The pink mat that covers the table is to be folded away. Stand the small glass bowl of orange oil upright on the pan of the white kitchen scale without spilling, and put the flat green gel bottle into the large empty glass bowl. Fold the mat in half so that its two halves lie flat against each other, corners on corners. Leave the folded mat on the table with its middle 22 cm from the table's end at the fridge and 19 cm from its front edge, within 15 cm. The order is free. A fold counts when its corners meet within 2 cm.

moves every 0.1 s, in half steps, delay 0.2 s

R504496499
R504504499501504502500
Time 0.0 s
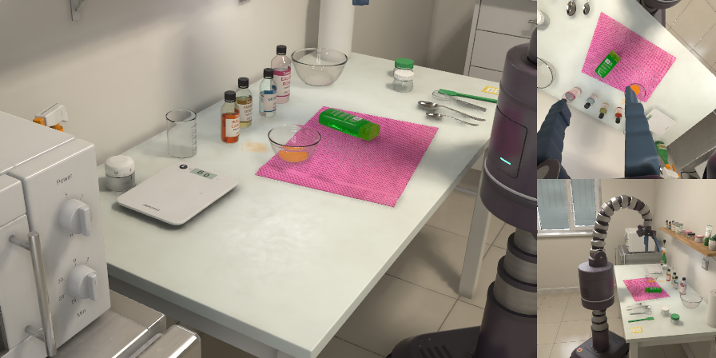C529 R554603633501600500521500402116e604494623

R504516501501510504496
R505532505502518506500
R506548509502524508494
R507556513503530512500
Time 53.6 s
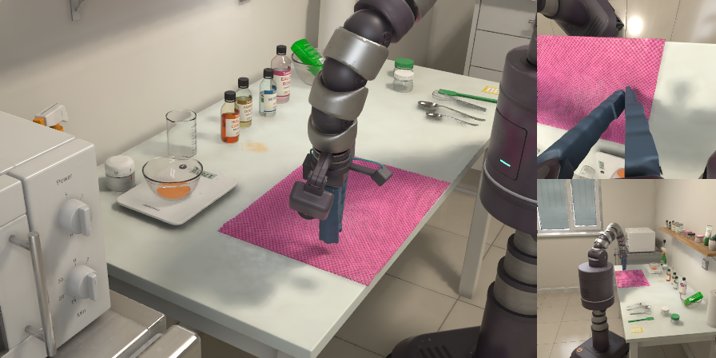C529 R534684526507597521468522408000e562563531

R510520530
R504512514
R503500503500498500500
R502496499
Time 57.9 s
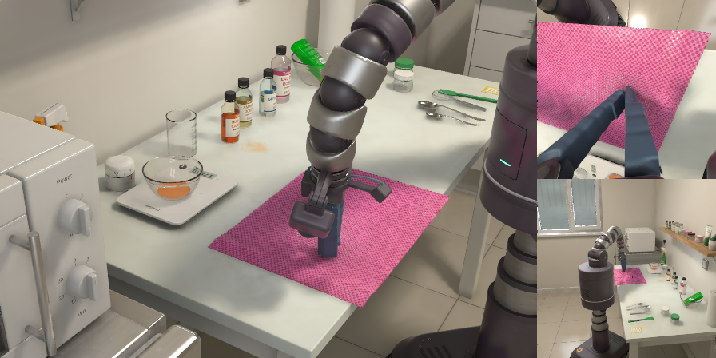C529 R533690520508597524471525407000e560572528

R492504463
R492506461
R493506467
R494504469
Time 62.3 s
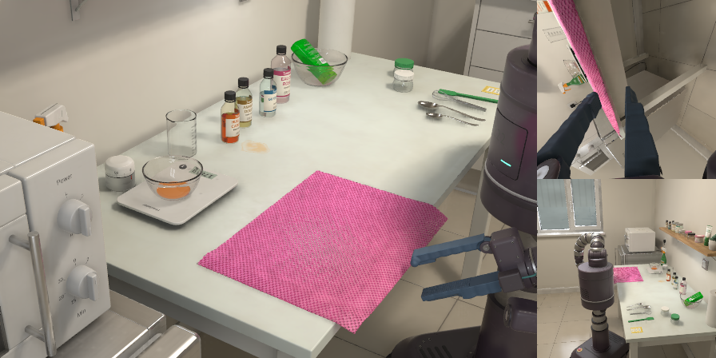C529 R576703509416548525541587473056e651606493

R459490533
R456482536500500500490
R464468530
R478454518500500500487
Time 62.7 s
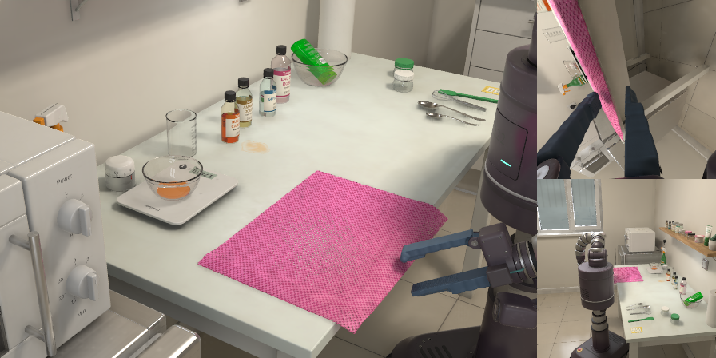C529 R571702513416548524542587473056e648606494

R492452508
R498458507500502500478
R498468501
R502484499
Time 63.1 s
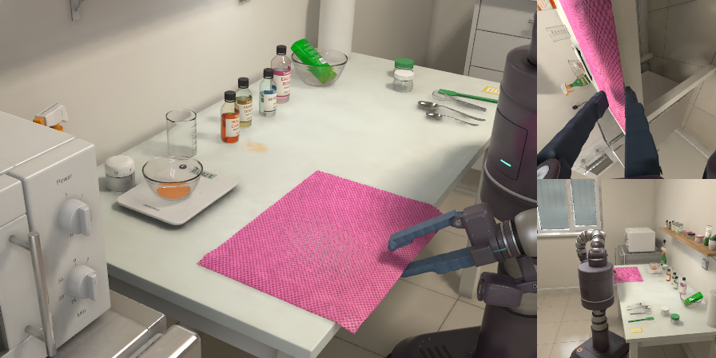C529 R565695517416549524542586473040e649599496

R503492503501500502500
hold
hold
R501498502500500500482
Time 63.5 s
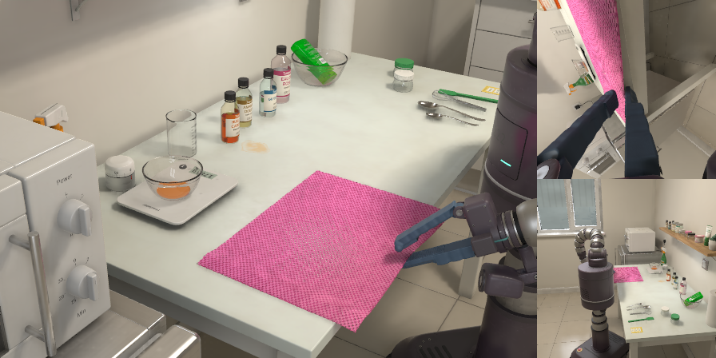C529 R565690517416548524542586472018e651596496

hold
R501496502
hold
hold
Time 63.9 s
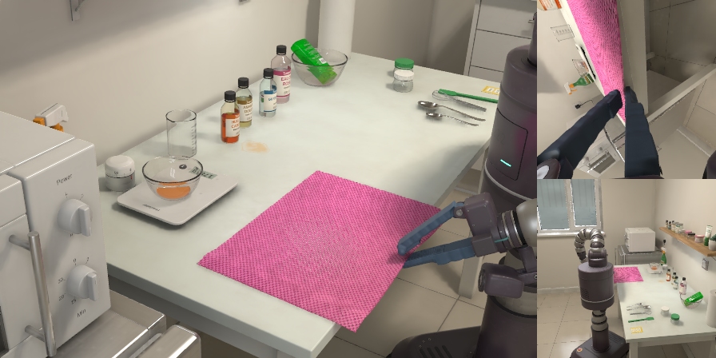C529 R565691517416548524542587473002e651596496

hold
R497480505497500495500
R489462507491500488500
R483440513487500481500
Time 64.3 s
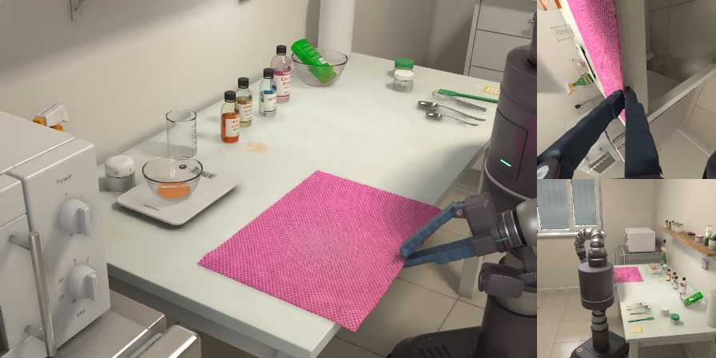C529 R565690517416549524542586472002e651596496

R479432516485502475500
R474428521482502472500
R467434525482502470500
R459438533482502470500
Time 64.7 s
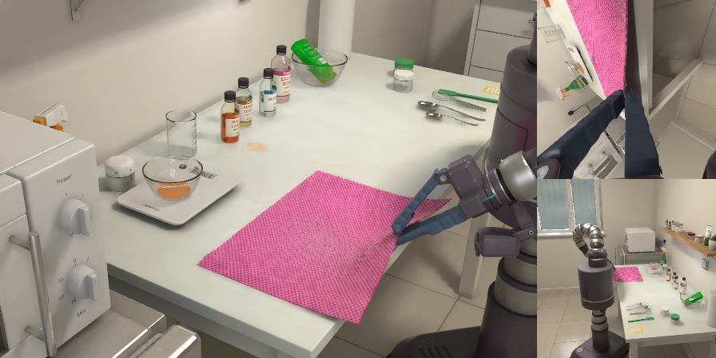C529 R560678519425564517555575464002e654581500

R455446534479502468500
R450452540480500470500
R449456536480500472500e369402559
R453466533480500470500e345396573
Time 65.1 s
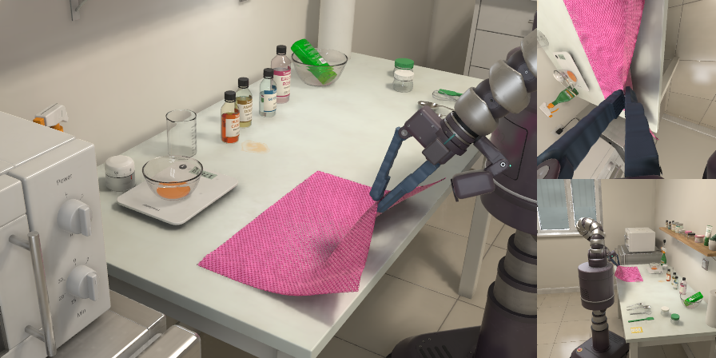C529 R550665527445583507572552453002e635557512

R452474531478500471500e338408594
R453484535478498471500e347430610
R452488531476498473500e363458610
R454496529478500473500e383486599
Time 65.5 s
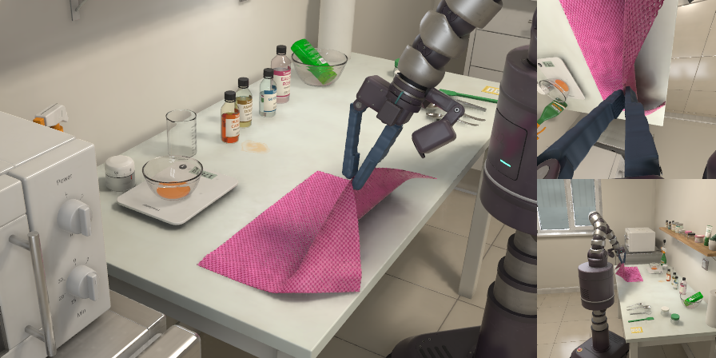C529 R541660532462593495580530447002e608540525

R454506530478500471500e385504600
R456518530478500471500e384522604
R459526527476500471500
R461532525474500472500
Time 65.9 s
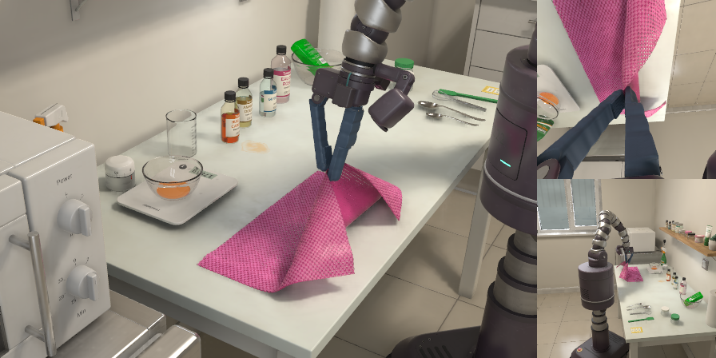C529 R532661538484597482583504445002e583535545

R463540524474500472500
R465544524477500475500
R468546521480502478500
R469548516482502480500e422588599
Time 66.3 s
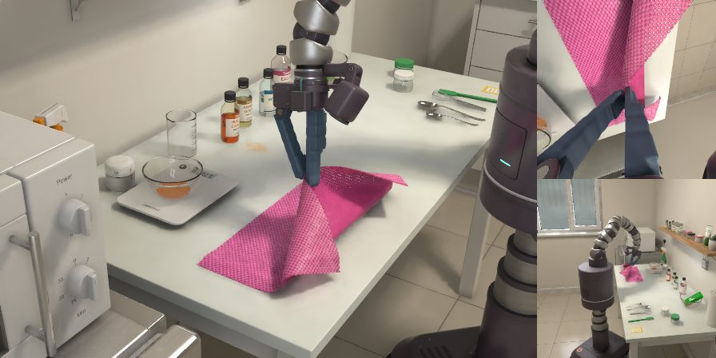C529 R524668544506594467581477447002e560546568

R469556514483502482500e428592581
R467562517486502485500
R472556518491502490500
R477542516495502495500
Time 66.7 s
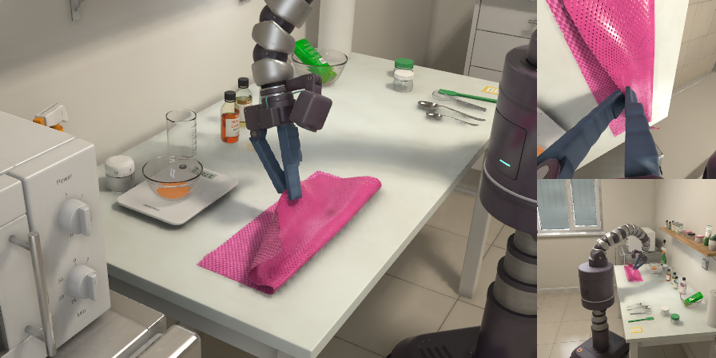C529 R518680548520588456576458450002e543564589

R487524507498502499500
R494506502
hold
R503498497
